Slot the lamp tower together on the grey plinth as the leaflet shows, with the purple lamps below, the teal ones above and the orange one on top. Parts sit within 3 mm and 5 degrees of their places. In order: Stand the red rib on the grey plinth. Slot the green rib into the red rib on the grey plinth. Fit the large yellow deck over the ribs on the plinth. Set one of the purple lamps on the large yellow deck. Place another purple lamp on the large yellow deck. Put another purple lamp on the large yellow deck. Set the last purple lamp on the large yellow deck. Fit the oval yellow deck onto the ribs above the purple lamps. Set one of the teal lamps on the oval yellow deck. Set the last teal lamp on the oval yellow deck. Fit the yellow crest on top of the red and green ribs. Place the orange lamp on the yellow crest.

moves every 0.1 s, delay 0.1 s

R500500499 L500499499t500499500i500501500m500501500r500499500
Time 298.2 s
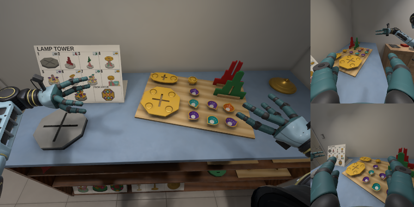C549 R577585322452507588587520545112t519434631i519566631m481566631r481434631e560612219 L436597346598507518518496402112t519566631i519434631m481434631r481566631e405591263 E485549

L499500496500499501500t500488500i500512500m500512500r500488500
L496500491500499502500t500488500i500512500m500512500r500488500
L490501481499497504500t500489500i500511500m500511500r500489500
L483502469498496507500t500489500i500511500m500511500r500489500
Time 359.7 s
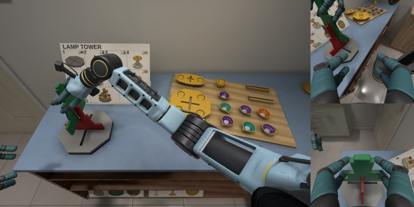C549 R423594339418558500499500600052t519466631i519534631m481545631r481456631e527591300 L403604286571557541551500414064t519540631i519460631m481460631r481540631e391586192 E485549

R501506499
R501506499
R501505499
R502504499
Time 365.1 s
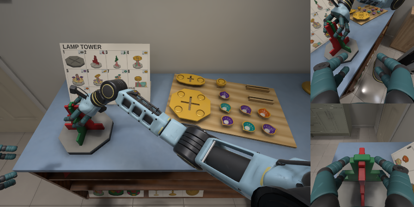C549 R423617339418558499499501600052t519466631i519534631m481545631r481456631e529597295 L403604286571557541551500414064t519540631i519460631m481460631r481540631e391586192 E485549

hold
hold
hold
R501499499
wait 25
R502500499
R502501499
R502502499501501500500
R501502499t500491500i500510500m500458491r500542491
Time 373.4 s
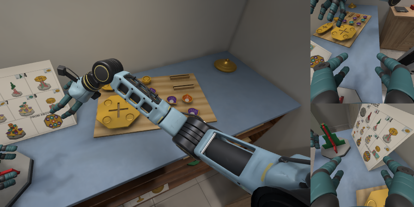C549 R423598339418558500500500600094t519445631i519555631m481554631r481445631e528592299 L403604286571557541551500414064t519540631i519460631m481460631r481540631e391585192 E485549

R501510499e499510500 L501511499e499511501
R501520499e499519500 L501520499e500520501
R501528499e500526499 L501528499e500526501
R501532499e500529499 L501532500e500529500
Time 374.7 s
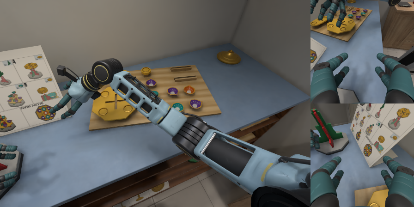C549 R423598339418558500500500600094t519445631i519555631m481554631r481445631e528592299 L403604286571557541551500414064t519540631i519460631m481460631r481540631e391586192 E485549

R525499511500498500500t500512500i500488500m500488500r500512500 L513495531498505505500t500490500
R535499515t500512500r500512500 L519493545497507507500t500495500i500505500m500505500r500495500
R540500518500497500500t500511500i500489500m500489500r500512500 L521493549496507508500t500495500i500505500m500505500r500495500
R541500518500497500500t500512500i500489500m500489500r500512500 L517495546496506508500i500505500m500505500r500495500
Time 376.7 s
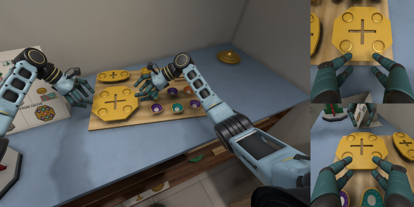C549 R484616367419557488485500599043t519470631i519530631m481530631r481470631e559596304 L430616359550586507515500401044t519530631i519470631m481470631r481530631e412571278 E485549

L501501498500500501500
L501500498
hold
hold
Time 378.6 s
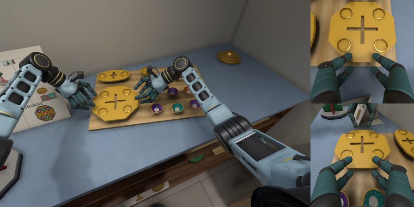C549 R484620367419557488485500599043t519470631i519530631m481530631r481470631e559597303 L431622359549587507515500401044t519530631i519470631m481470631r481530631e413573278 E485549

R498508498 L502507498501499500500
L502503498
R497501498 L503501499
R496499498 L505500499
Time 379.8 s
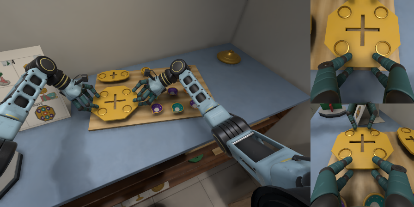C549 R482622366419558488485500599043t519470631i519530631m481530631r481470631e558597303 L433623359549587508515500401044t519530631i519470631m481470631r481530631e414574278 E485549

R498475498 L503475498
R498468498r500499500 L503468498
R498463498 L503463499
R498460498 L503460499
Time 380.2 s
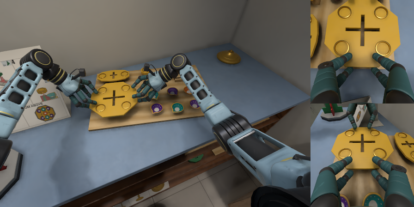C549 R482615366419558488485500599043t519470631i519530631m481530631r481470631e558596303 L433616359549587508515500401044t519530631i519470631m481470631r481530631e412573278 E485549

R498459498 L504459499
R498458498500499501500 L504458498
R498458498 L503458498
R498458498 L503458498
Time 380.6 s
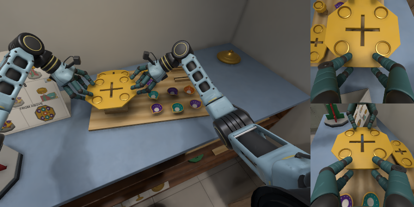C549 R482600366419558488485500599043t519470631i519530631m481530631r481470631e558592307 L433602359549587508515500401044t519530631i519470631m481470631r481530631e411567279 E485549

R498458498m500500501 L503458498e501476507
R498458498 L503458498m500499500
R498458498r500498501 L503458499
R498458497 L503458498
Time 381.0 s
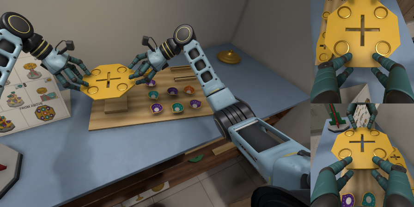C549 R482589366419558488485500599043t519470631i519530631m481530631r481470631e558588309 L433590359549587508515500401044t519530631i519470631m481470631r481530631e411562280 E485549

R498458498 L503458499
R498458498 L504458498
R498459498m500501500 L504459498
R498462497 L504462498
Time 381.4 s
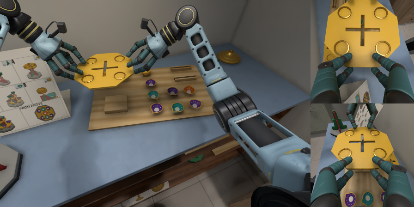C549 R482574366420558488485500599043t519470631i519530631m481530631r481470631e556581313 L433575359549587508515500401044t519530631i519470631m481470631r481530631e413552282 E485549

R498469497 L503469498
R498477497 L503478498
R498486498 L503487498
hold
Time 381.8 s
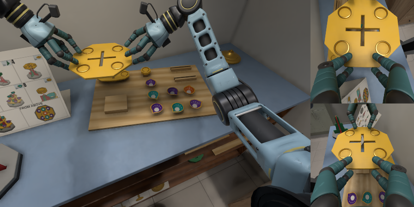C549 R482566366420558488485500599043t519470631i519530631m481530631r481470631e555577315 L433568359549587508515500401044t519530631i519470631m481470631r481530631e415546283 E485549

hold
hold
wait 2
B500501500
B500503501
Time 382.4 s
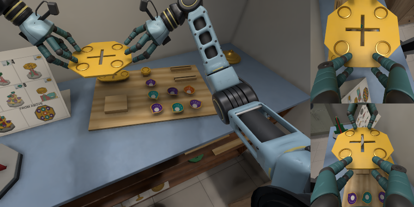C549 R482565366419558488485500599043t519470631i519530631m481530631r481470631e555576315 L433567359549587508515500401044t519530631i519470631m481470631r481530631e416545283 E485549

B500505501
B500506501
B500508501
B500509502
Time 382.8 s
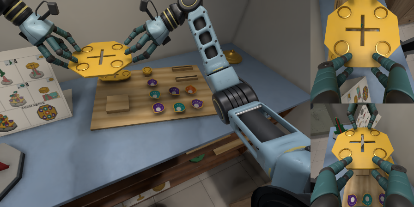C549 R482565366419558488485500599043t519470631i519530631m481530631r481470631e554576315 L433567359549587508515500401044t519530631i519470631m481470631r481530631e416545283 E485549

B499510502
Rr500497501 Lm500499501 B499510502
B500510502
B500510503
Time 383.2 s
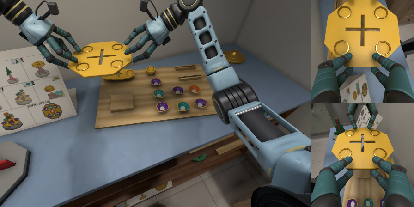C549 R482565366419558488485500599043t519470631i519530631m481530631r481470631e555576315 L433567359549587508515500401044t519530631i519470631m481470631r481530631e416545283 E485549

Rr500497500 B500511503
Rr500498500 Lm500499500 B499511502
Rm500501500 B500510502
Rr500498500 B500508502
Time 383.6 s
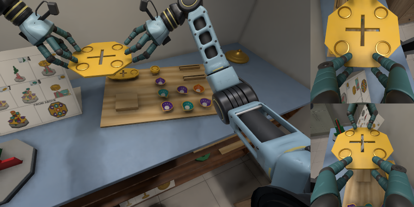C549 R482565366419558488485500599043t519470631i519530631m481530631r481470631e555576315 L433567359549587508515500401044t519530631i519470631m481470631r481530631e416545283 E485549

B500507502
B499506501
B500505501
B500504501
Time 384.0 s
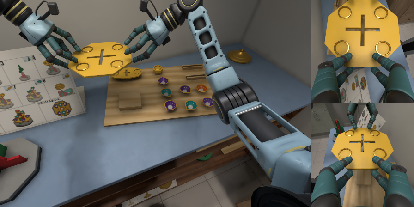C549 R482565366419558488485500599043t519470631i519530631m481530631r481470631e555576315 L433567359549587508515500401044t519530631i519470631m481470631r481530631e416545283 E485549

hold
hold
B500502500
B500503500
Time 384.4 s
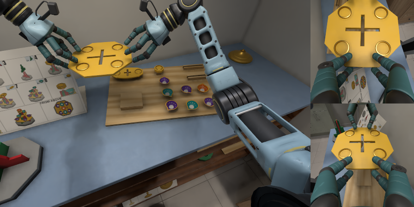C549 R482565366419558488485500599043t519470631i519530631m481530631r481470631e555576315 L433567359549587508515500401044t519530631i519470631m481470631r481530631e416545283 E485549

B500505501
Lm500499500 B500506502
B500508502
Lm500499500 B500509502
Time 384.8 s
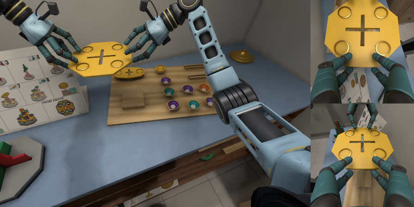C549 R482565366419558488485500599043t519470631i519530631m481530631r481470631e555576315 L433567359549587508515500401044t519530631i519470631m481470631r481530631e416545283 E485549

Lm500499500 B499509502
Lm500499500 B499510502
Lm500499500 B500511502
Lm500499500 B500511502
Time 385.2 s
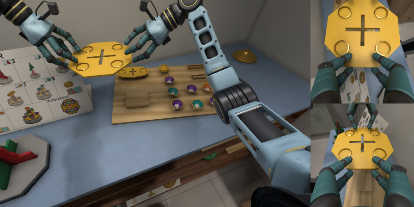C549 R482565366419558488485500599043t519470631i519530631m481530631r481470631e554576315 L433567359549587508515500401044t519530631i519470631m481470631r481530631e416545283 E485549

Rr500499501 Lm500499500 B500510502
L503499498m500499500 B500510502
Lm500499500 B500509502
Rr500499500 B499508502
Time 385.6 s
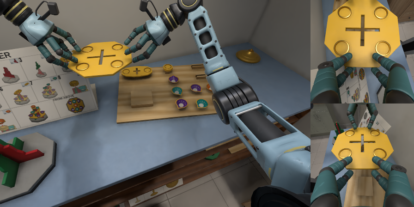C549 R482565366419558488485500599043t519470631i519530631m481530631r481470631e555576315 L433567359549587508515500401044t519530631i519470631m481470631r481530631e417545283 E485549

B499507502
B500506501
Rm500500501 Lr500500501 B500505501
hold
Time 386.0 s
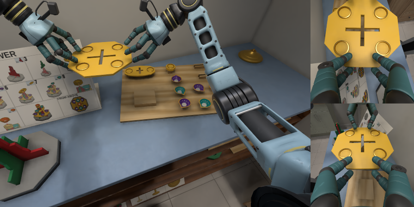C549 R482565366419558488485500599043t519470631i519530631m481530631r481470631e555576315 L434567359549587508515500401044t519530631i519470631m481470631r481530631e416545283 E485549

hold
Lm500499499 B500501500
B500503500
Lm500499500 B500504501
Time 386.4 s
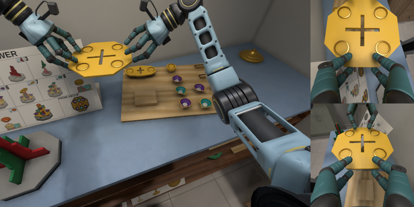C549 R482565366419558488485500599043t519470631i519530631m481531631r481470631e554576315 L433567359549587507515500401044t519530631i519470631m481470631r481530632e416545283 E485549

B500506501
Lr500500499 B500507502
Rm500499500 B500508502
B500509502
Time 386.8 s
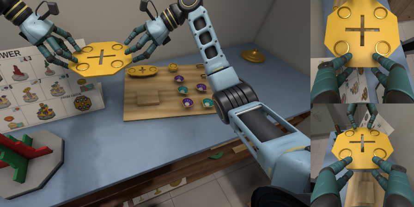C549 R482565366419558488485500599043t519470631i519530631m481531631r481470631e555576315 L434567359549587508515500401044t519530631i519470631m481470630r481530631e416545283 E485549

B500510502
B499511502
Lm500500501 B499511502
B500511502
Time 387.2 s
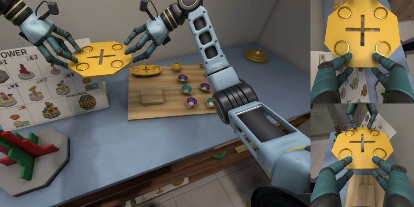C549 R482565366419558488485500599043t519470631i519530631m481530631r481470631e555576315 L434567359549587508515500401044t519530631i519470631m481470631r481530631e416545283 E485549

B500510502
Lr500499501 B500509502
B500508502
Rr500499501 B500507502
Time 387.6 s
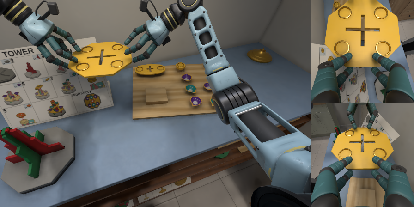C549 R482565366419558488485500599043t519470631i519530631m481530631r481470631e555576315 L433567359549587508516500401044t519530631i519470631m481470631r481531631e417545283 E485549

B499506501
Rm500499500 Lm500499501 B500505501
Lr500499500
Rm500499499 Lm500499500
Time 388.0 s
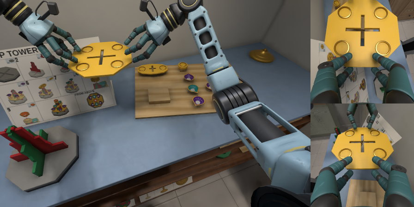C549 R482565366419558488485500599043t519470631i519530631m481530631r481470631e555576316 L433567359549587508515500401044t519530631i519470631m481470632r481530631e416545283 E485549

B499501500
B499502501
B500504501
B500506501
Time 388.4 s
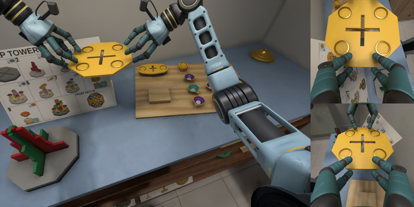C549 R482565366419558487485500599043t519470631i519530631m481529630r481469632e554576315 L433567359549587508515500401044t519530631i519470631m481469631r481529631e416545283 E485549

B500507501
Rm500500501r500500499 B500508502
Lm500501500 B500509502
B500510502
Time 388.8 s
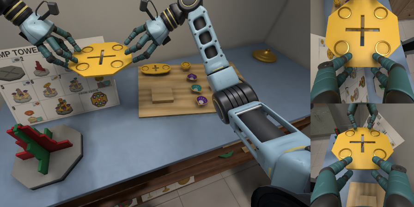C549 R482565366419558487485500599043t519470631i519530631m481530631r481469631e555576315 L433567359549587507515500401044t519530631i519470631m481469631r481529631e417545283 E485549

Lr500500499 B500511502
Rr500500501 B499511503
B499511502
B500510502
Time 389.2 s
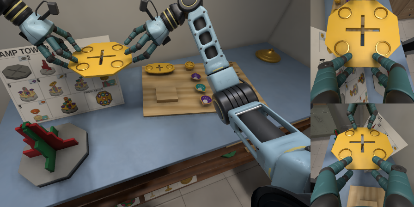C549 R482566366419558488485500599043t519470631i519530631m481530631r481470631e555576315 L434567359549587508516500401044t519530631i519470631m481470631r481530631e417545283 E485549

B500510502
Rr500501500 B500509502
Lr500500501 B500508502
Lm500500499 B500506501
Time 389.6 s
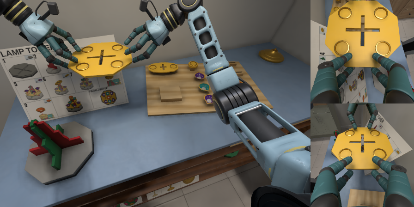C549 R482565366419558488485500599043t519470631i519530631m481530631r481470631e555576315 L433567359549587508516500401044t519530631i519470631m481470631r481530631e416545283 E485549

B499505501
hold
hold
B500501500
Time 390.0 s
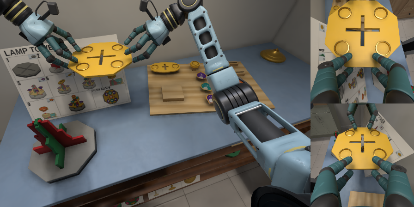C549 R482565366419558488485500599043t519470631i519530631m481530631r481470631e555576315 L434567359549587508515500401044t519530631i519470631m481470630r481530631e416545283 E485549

B500502501
Lm500500501 B500504501
B500505501
B500507501
